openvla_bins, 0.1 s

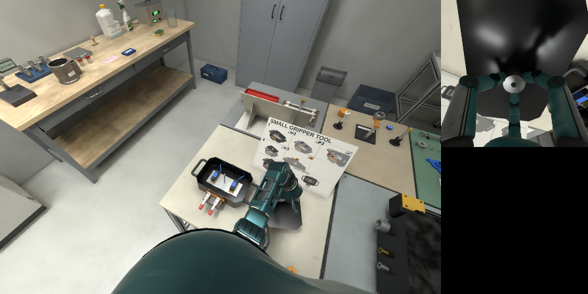R 276 230 838, 1 51 86, -90 -38 24, 32, tips 0 -25 150, 21 12 150, -21 12 150. Base. Head -12 52. Camera 913, 0 -62 -79

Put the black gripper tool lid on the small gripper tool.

117 115 129 131 119 117 30 128 128 128 128 128 128 128 128 128 128 128 128 128 128
